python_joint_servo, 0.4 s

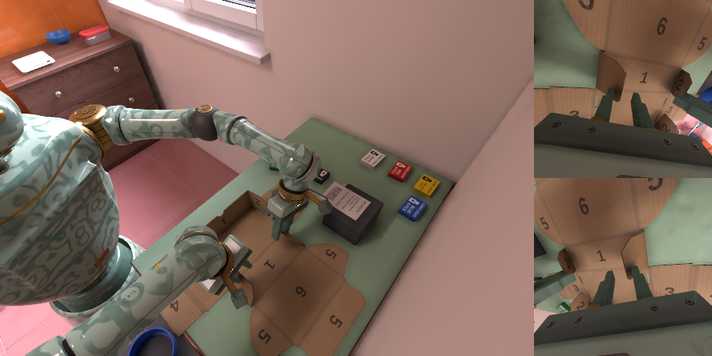R joints 119 14 -100 82 -103 77 -108, 612 24 64, 15 28 -95, -42 -85 -32, 31. L joints 109 20 -86 47 144 -114 39, 675 151 61, -15 -29 -94, -43 -84 33, 30. Torso joints 146. Base. Camera 775 -197 686, -22 62 -75, 96 27 -6
right.servo_j([2.069, 0.238, -1.746, 1.428, -1.794, 1.342, -1.882])
right.gripper.move(0.031)
left.servo_j([1.904, 0.343, -1.505, 0.826, 2.515, -1.981, 0.675])
left.gripper.move(0.030)
torso.move(0.146)
base.move(0.000, 0.000, 0.000)

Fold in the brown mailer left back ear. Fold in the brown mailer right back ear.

right.servo_j([1.976, 0.219, -1.735, 1.404, -1.843, 1.211, -1.826])
left.servo_j([1.835, 0.354, -1.478, 0.876, 2.493, -1.898, 0.652])
base.move(0.000, 0.000, 0.001)
